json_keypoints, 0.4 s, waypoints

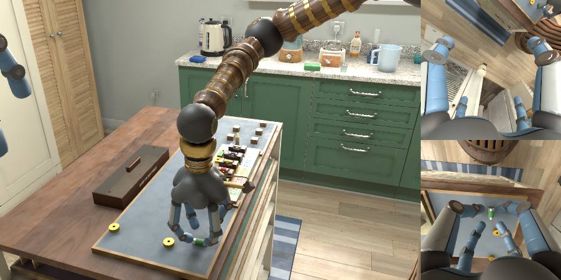R 450 138 63, 0 0 -100, 52 86 0, 45, tips 0 -32 179, 32 0 179, 0 32 179, -32 0 179. L 522 555 510, 0 0 -100, 0 -100 0, 195, tips 0 110 179, 110 0 179, 0 -110 179, -110 0 179. Base. Camera 92 719 664, 44 -77 -46, -87 -48 -2
{"right": {"points": [449.8, 138.0, 182.8, 432.9, 109.9, 62.9, 466.3, 165.4, 62.7], "thumb": [0.0, -32.5, 178.7], "index": [32.1, 0.1, 178.9], "middle": [0.1, 31.9, 178.9], "ring": [-32.0, 0.0, 178.7]}, "left": {"points": [522.4, 554.6, 629.7, 522.1, 446.9, 509.8, 522.2, 662.3, 509.7], "thumb": [0.0, 109.7, 178.8], "index": [109.8, 0.0, 178.8], "middle": [0.0, -109.8, 178.8], "ring": [-109.8, 0.0, 178.8]}, "base": [0.0, 0.0, 0.000]}

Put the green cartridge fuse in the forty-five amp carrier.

{"right": {"points": [452.8, 139.7, 173.4, 435.4, 111.5, 53.6, 469.5, 167.0, 53.2], "thumb": [0.0, -31.6, 178.1], "index": [32.1, 0.4, 179.1], "middle": [0.1, 32.4, 179.1], "ring": [-32.2, -0.2, 179.0]}, "left": {"points": [522.4, 554.7, 629.7, 522.1, 447.0, 509.7, 522.2, 662.4, 509.7]}, "base": [0.0, 0.1, 0.000]}
